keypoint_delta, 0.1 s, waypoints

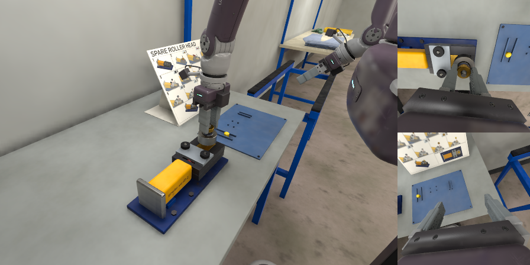R 418 244 798, -52 73 44, 65 1 76, 94. L 47 319 530, 0 100 0, 67 0 74, 31. Base. Camera 448, 3 54 84, 100 -6 0

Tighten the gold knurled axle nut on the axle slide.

R500500500500500501500499501 L499499500498500516506501485 B500501500
